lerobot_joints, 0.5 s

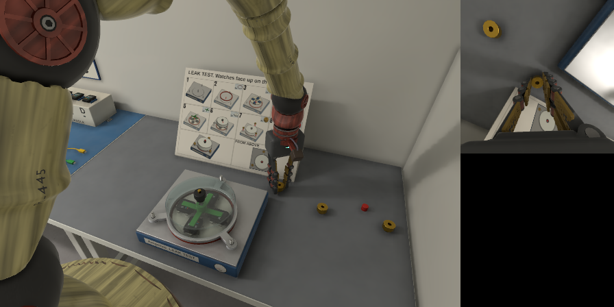R joints 1 31 36 79 0 34 -50, 639 -13 810, 0 0 -100, -75 66 0, 25. Torso joints 234. Base. Camera 66 -241 1393, 65 45 -61, 56 -83 -3
{"j1.pos": 1.3, "j2.pos": 30.9, "j3.pos": 35.5, "j4.pos": 79.1, "j5.pos": -0.1, "j6.pos": 34.3, "j7.pos": -49.9, "grip.pos": 19, "t1.pos": 234.0, "forward.pos": 0.0, "left.pos": 0.0, "turn_left.pos": 0.0}

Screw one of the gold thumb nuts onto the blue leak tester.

{"j1.pos": 1.3, "j2.pos": 29.1, "j3.pos": 35.1, "j4.pos": 80.1, "j5.pos": -0.1, "j6.pos": 35.5, "j7.pos": -49.9, "grip.pos": 0, "t1.pos": 234.0, "forward.pos": 0.0, "left.pos": 0.0, "turn_left.pos": 0.0}
